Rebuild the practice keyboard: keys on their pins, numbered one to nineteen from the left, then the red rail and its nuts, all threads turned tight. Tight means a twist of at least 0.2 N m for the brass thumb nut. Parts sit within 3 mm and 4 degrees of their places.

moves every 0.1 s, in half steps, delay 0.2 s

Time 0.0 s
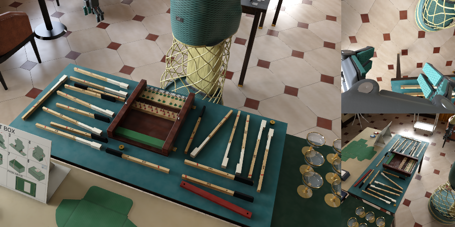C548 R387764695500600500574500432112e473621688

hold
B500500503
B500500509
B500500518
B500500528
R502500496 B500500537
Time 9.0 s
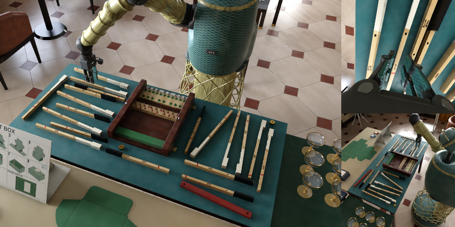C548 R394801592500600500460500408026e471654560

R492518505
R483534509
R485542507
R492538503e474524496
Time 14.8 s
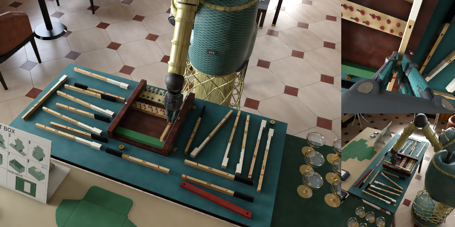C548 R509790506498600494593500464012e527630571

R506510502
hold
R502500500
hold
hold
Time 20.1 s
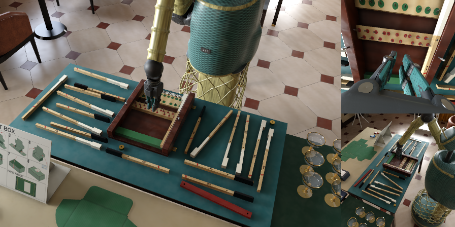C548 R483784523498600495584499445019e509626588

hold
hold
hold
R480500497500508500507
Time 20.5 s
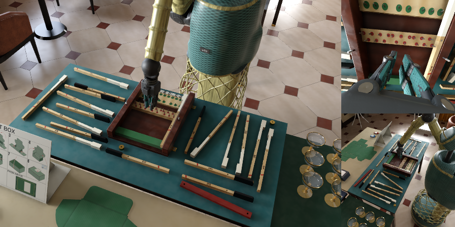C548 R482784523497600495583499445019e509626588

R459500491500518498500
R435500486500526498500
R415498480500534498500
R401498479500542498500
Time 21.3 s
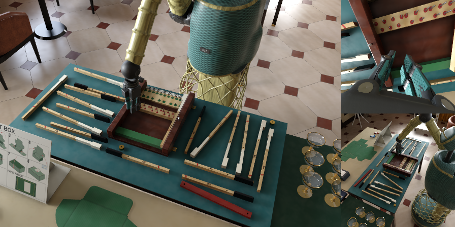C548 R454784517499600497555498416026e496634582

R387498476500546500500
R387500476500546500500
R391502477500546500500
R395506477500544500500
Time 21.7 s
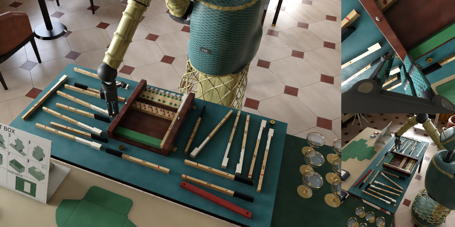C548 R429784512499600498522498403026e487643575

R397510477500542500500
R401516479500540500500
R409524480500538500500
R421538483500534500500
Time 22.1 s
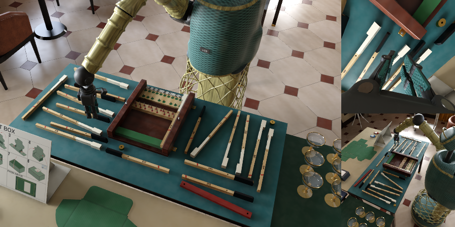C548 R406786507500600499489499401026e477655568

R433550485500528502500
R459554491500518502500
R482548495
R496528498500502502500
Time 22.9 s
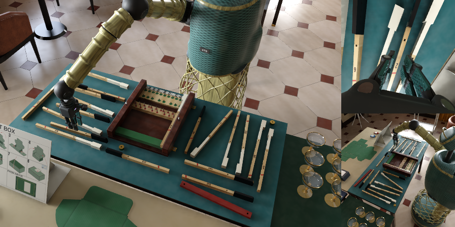C548 R388800503500600500464500407026e467672562

hold
R486518503
R474536504
R476548504
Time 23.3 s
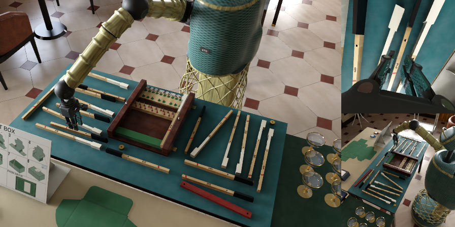C548 R388800503500600500464500407026e467672562

R490540499
R500522500
hold
hold
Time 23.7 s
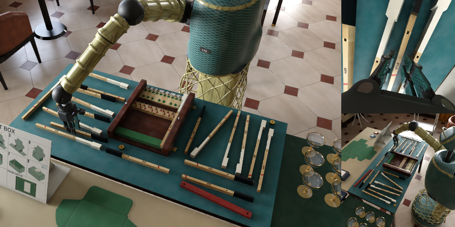C548 R384810504500600500464500407026e462680561

R500500502500500500474
hold
hold
hold
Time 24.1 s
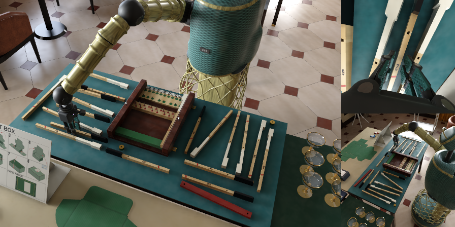C548 R384810504500600500464500407021e462680561

hold
hold
R500472500
R500440500
R502412500
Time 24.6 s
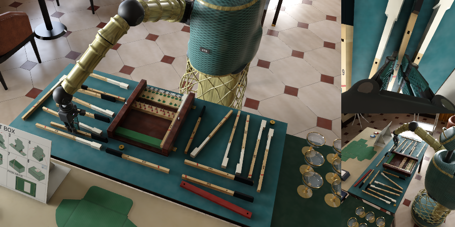C548 R384810504500600500464500407012e462679561

R510404501500496500500
R540410501500486498500
R576428499500474500500
R606456501500462500500
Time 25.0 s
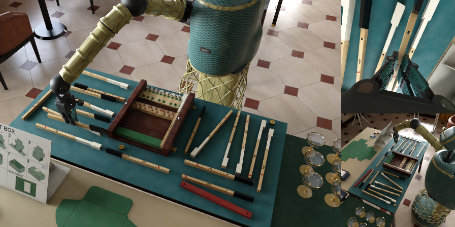C548 R387789504500600499469499405012e468665566

R622484500500456500500e567440513
R626500501500454500500
R628504501500454500500
R628500501500454500500
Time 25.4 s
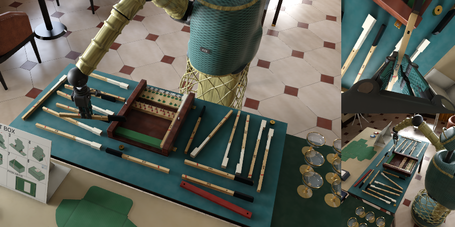C548 R409784504499600499495498400012e479654569

R630500501500452500500
R628500501500452500500
R626500501498454500500
R628500499498454500500
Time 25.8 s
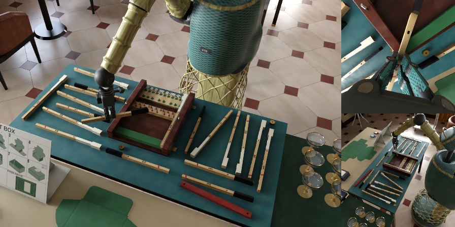C548 R437784504498600497530498405012e492644572

R630500499500454500500
R628500501500454500500
R628500501500452502500
R628502503500452502500e533480516
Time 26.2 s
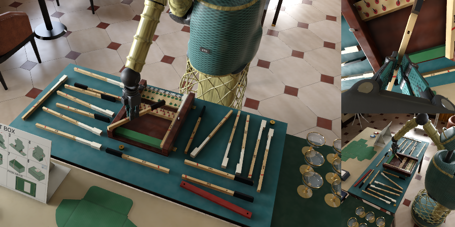C548 R468784505498600496565498424012e507635577

R626502503500454500500e517484517
R616504500500458500500e503488514
R604512499500462500500e506496502
R572526499500474500500e497508490
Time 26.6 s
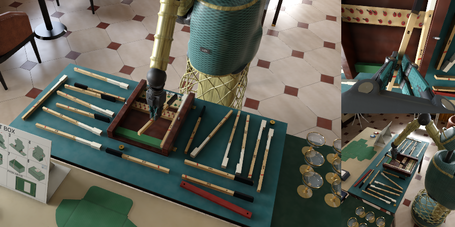C548 R495784505498600495587499451012e513631581

R540536499500486500500e483518481
R514526499e481514487
R504510500
R502498500
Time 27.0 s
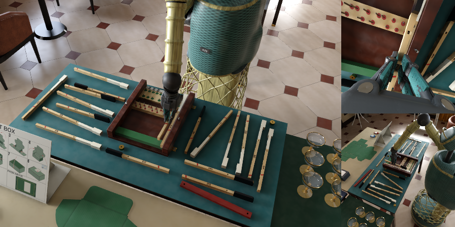C548 R506790505498600494593500463012e513633578

hold
hold
R498500502
R498504502
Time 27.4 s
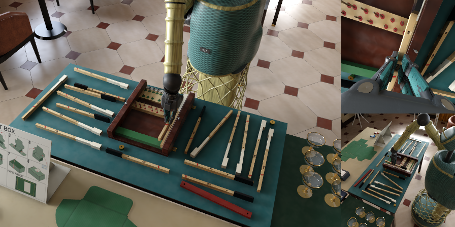C548 R506790505498600494593499463012e512634578

R498512500
R498520498
R498520498
R500514500
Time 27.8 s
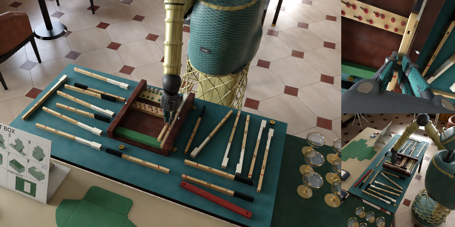C548 R506792505498600494593499463012e512635577

R502506500
hold
hold
R500500500500498500500
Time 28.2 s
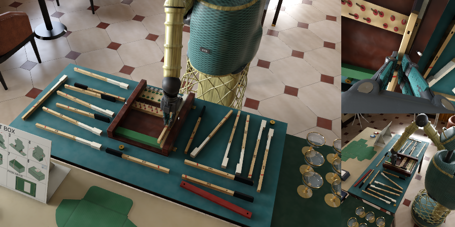C548 R506795505498600494593500463012e512636575

R502502500
R502506500
R500510500500500500510
R500506500500500500507
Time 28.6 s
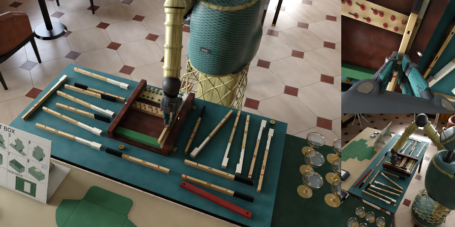C548 R506795505498600494593499463012e512637575

R500502500
hold
R498498500500500500507
R484490505
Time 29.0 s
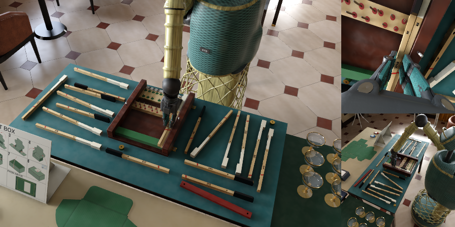C548 R506796505498600494593500464019e512637574

R463480512
R430482523500500498500
R401492533
R387500536
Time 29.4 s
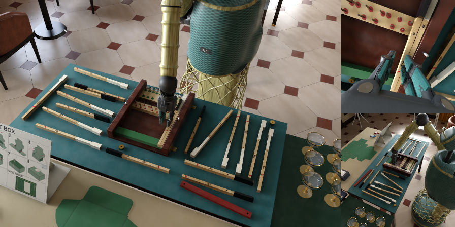C548 R498793507498600494593499464026e505635577

R383500536502500500500
R381498538
R377498540502502500500
R379498540
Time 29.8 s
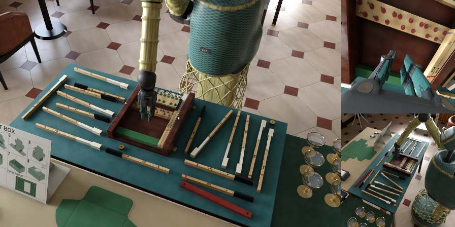C548 R475793514499600495593499464026e491635582

R379498538
R381498538502500502500
R381500538
R379500538502502500500e425518543
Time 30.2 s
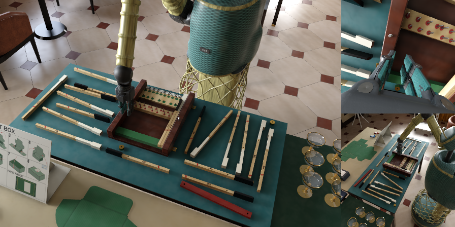C548 R445793523500600496593499463026e469637593

R379500540e425522547
R379498540e431522545
R381498538502500502500e437524542
R381498536
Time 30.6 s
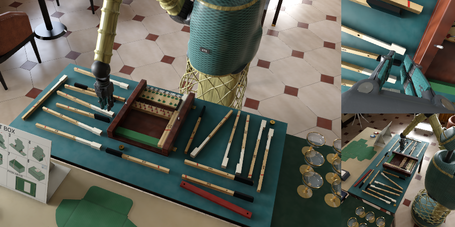C548 R419793532500600496593498462026e452642603

R383498536
R381498538502500500500
R381498538
R381500538
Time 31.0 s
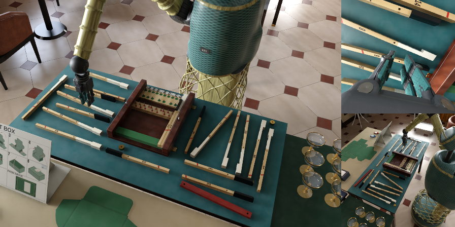C548 R392793540500600498593499462026e438648612

R383500536500502500500
R381498538
R381498536
R383500536502500502500
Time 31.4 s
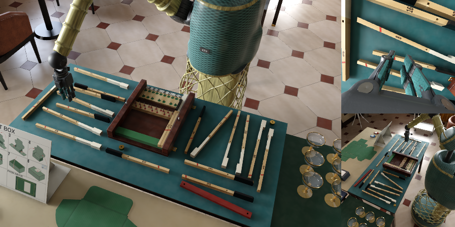C548 R369793547501600498592498461026e429655618

R385500536
R389504535e455562517
R400512531e459564513
R430530521e468558500
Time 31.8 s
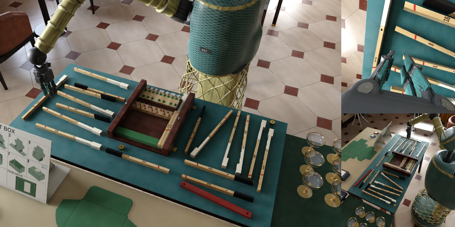C548 R343793555501600499592499461026e418667623

R467540510e480542493
R490528501e492522493
R500506498500502502500e498506496
R504496498
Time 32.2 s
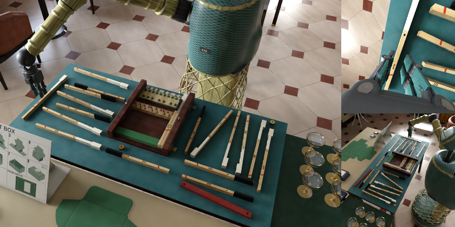C548 R329800559501600500592499461026e411679624

hold
R502500498
R504500496500498500500
R501508490
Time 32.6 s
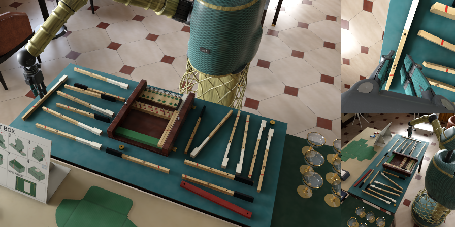C548 R329800559500600500592500460026e411680623

R493526481502500500500
R489538481502502500500
R491542489
R496530498
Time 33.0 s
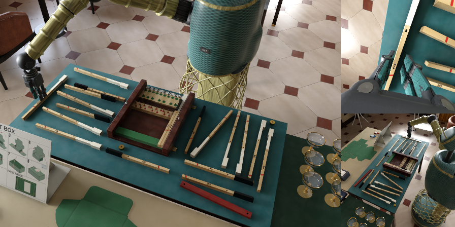C548 R329804556500600501592500461026e411683621

hold
hold
R502498498
R502500498500500500474
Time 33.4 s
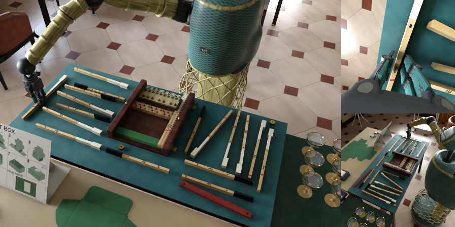C548 R328810556500600500592500460026e409689618

hold
R502498502
hold
hold
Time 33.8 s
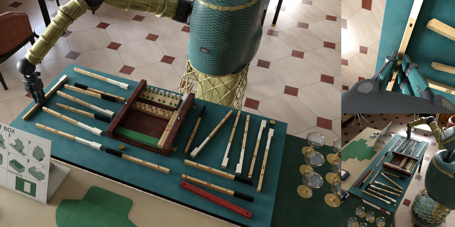C548 R328810556500600500592500460012e409689618

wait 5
R502496500
hold
hold
hold
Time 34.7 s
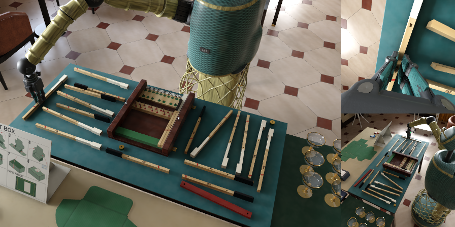C548 R328810556500600500592500460012e409688618

R502472498
R506442498
R522412496
R543400491500500502500
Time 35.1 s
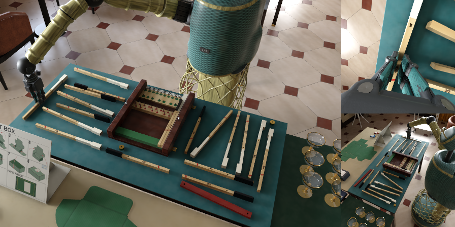C548 R328806556500600500592500460012e411685619

R571410481
R596428475
R610452469e548422503
R618468468500500498500
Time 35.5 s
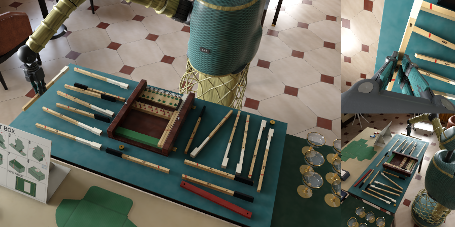C548 R337789553499600499592501460012e417670622

R620484468
R621492466
R625498464
R625498464498498500500
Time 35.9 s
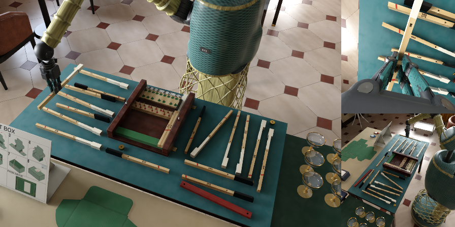C548 R365781546499600499592500460012e431651620

R623498466
R623498466
R623502464
R623500462
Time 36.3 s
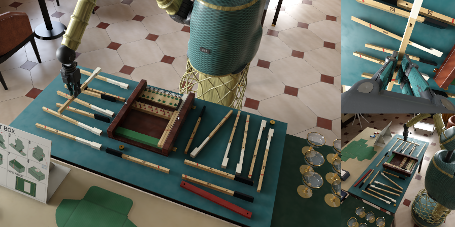C548 R388781540499600498592500461012e440644616

R623500464e556472470
R625500466498498500500
R620500468
R623498466
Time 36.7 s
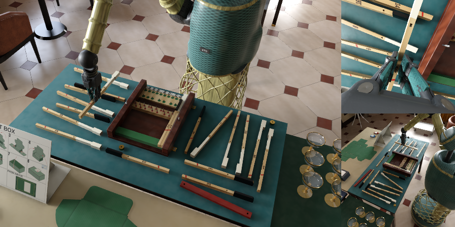C548 R415781532499600498592500461012e454636608

R623500464
R623500466
R621500466498498498500
R621500466
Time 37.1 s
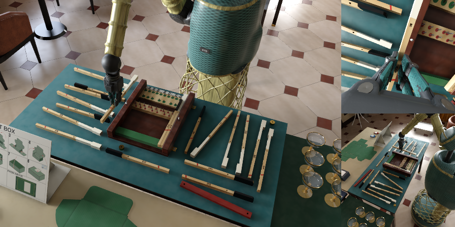C548 R445781524498600497592500462012e474630598

R619500466
R619502466498500500500
R615502466
R610504469
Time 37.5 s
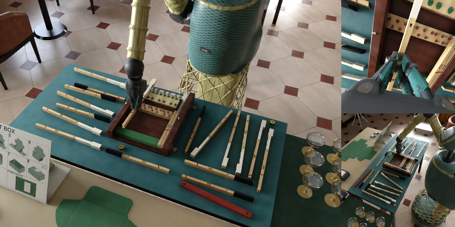C548 R468781518499600496593500463012e486629593

R604510471
R596516473
R574524477498498500500
R549528485
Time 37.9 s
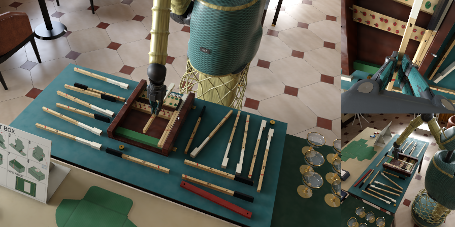C548 R492783512498600495593500463012e503629586

R522518494
hold
hold
R502500500
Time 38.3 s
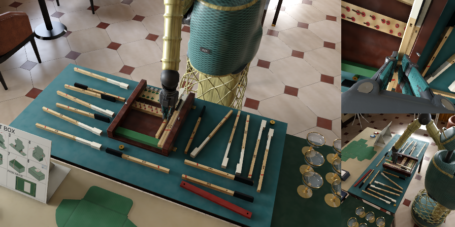C548 R504788508498600495593500463012e511631581

hold
R500502500
R498502502
hold
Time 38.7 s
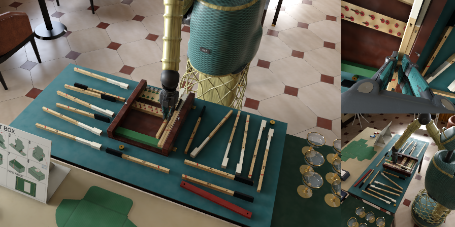C548 R504788508498600494593499463012e511632581

hold
hold
R498504498
R496510496
R496520498
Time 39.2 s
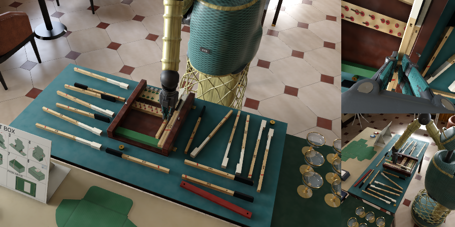C548 R504788508498600494593499463012e511632580

R500524500
R502522500
R500516500
R500510500
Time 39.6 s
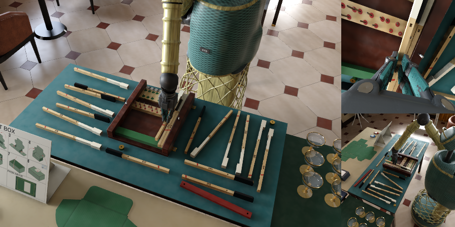C548 R503792508499600495593499463012e510634578

hold
hold
hold
hold
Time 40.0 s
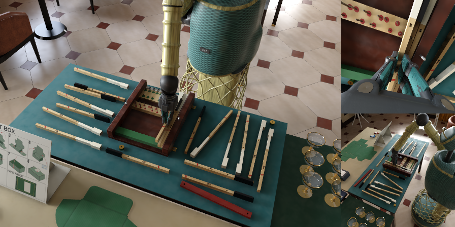C548 R503794508498600495593500464012e510635576

hold
R500498500500500498500
hold
R500498500
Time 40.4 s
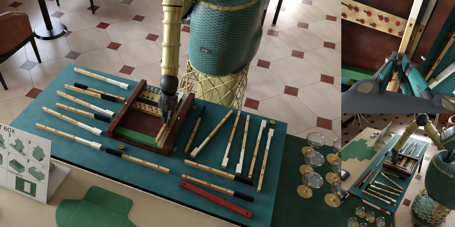C548 R503794508499600494593499464012e510635577

hold
hold
R500510500
R500518500500500500510
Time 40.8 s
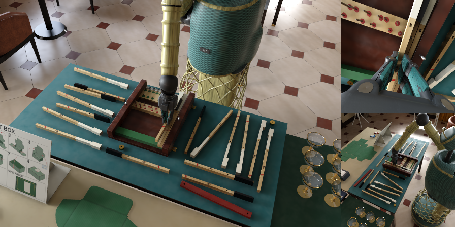C548 R503794508499600494593499464012e509635577

R500514500500500500507
hold
hold
R500496500500500500507
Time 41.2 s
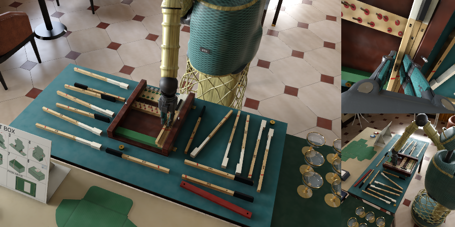C548 R503797508499600495593499464019e509637575

R502480498
R510460499
R532442498502500500500
R560442496e532472530
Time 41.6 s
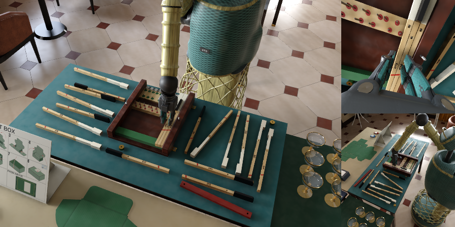C548 R504792508499600494593499464026e510634578

R587460490504500500500e523484518
R601484489506500498500e506500498
R601508489e493516481
R593528490504500498500e490528467
